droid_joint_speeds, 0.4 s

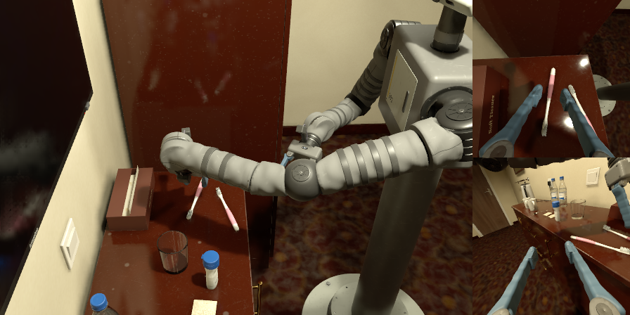R joints 5 30 -46 128 -159 41 -17, 396 65 87, 47 83 -31, 87 -50 0, 62. L joints 70 10 -63 42 -119 97 -106, 669 15 74, -10 -52 -85, -98 19 0, 40. Camera 539 1072 998, 0 -78 -62, -100 0 0

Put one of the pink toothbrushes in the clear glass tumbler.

[0.00, 0.00, 0.00, 0.00, 0.00, 0.00, 0.00, 0.50, -0.08, -0.17, -0.01, -0.35, 0.04, -0.17, -0.17, 0.73]
